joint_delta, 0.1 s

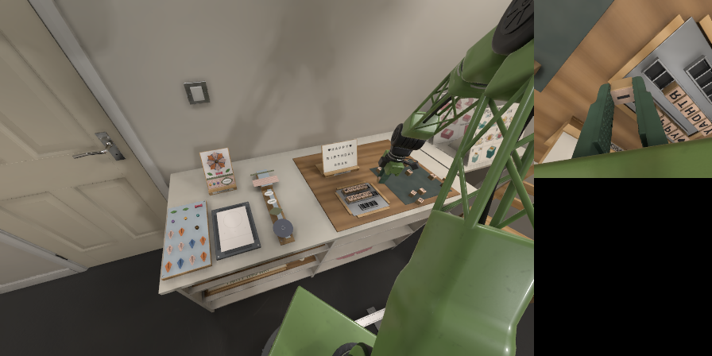R joints -7 36 113 -2 31 -100, 773 78 66, 0 -2 -100, -95 -31 1, 23. Torso joints 565. Base. Camera 8 237 687, 59 36 -73, 52 -85 0

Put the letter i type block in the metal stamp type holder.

R496486543517472318477 B500500500
